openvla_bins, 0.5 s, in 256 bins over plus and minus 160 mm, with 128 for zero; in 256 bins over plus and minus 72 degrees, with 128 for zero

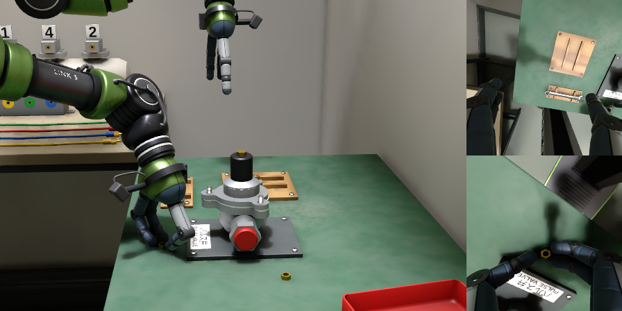R -110 147 997, 0 95 32, -66 -24 71, 19, tips 0 -19 129, 12 18 131, -12 17 131. L -25 -154 1261, 0 95 31, 17 31 -94, 126, tips 0 75 145, 12 -74 147, -12 -74 147. Base. Camera 457, 0 -95 -32

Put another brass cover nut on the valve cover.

128 128 128 128 128 128 2 128 133 128 128 123 128 128 123 128 128 128 128 128 128 128 255 128 128 128 128 128 128 128 128 128 128 128 128
